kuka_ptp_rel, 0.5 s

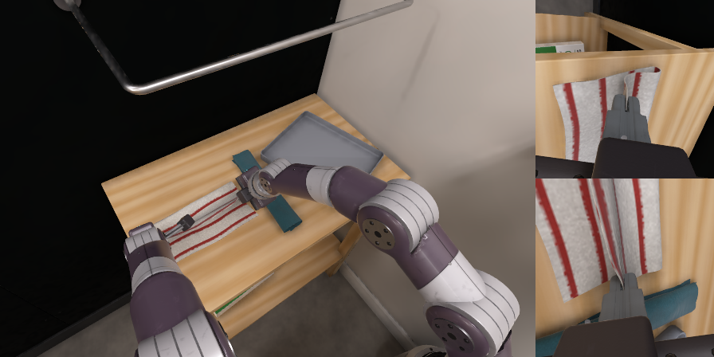R joints -6 38 19 73 0 21 -89, 647 -127 52, 48 5 -87, 87 9 49, 2. L joints -5 40 12 81 0 18 90, 641 139 56, 49 -4 -87, 87 -7 49, 2. Torso joints 648. Base. Camera 247 152 785, 45 -40 -80, -58 -81 8

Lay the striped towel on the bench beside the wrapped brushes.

R: PTP_REL {A1 0.02, A2 4.53, A3 -2.13, A4 -3.52, A5 0.74, A6 10.41, A7 -0.74}
R: GRIP(25.9)
L: PTP_REL {A1 -0.36, A2 4.25, A3 -1.31, A4 -3.65, A5 -0.35, A6 9.94, A7 0.08}
L: GRIP(25.9)
